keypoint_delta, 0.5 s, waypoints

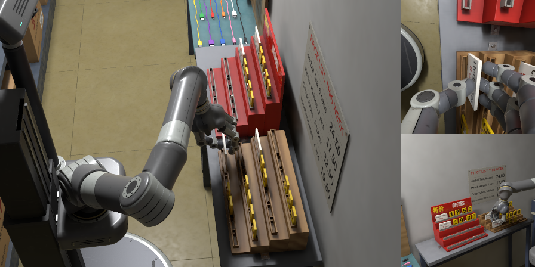R 29 1361 1213, 31 95 3, 95 -31 7, 1, tips 0 -1 171, 30 31 178, 0 24 180, -30 31 178. Camera 1448, -2 73 68, 100 2 0

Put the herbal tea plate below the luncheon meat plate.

R509465687505499500496502500t500502499i500500500m500496499r500500500
